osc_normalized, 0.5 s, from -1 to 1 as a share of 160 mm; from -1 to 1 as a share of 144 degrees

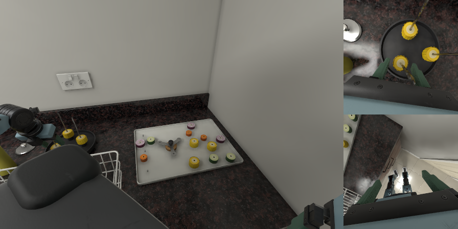R 265 -111 265, 15 0 -99, 0 -100 0, 110. L 177 738 81, 27 23 -93, 67 -74 1, 57. Base. Head 35 34. Camera 79 51 553, 68 47 -56, 57 -82 0

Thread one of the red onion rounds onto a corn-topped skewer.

[0.000, 0.000, 0.000, 0.000, 0.000, 0.000, -1.00, 0.008, -0.004, 0.715, 0.004, 0.001, 0.003, -0.04, 0.000, 0.000, 0.000, 0.000, 0.000]
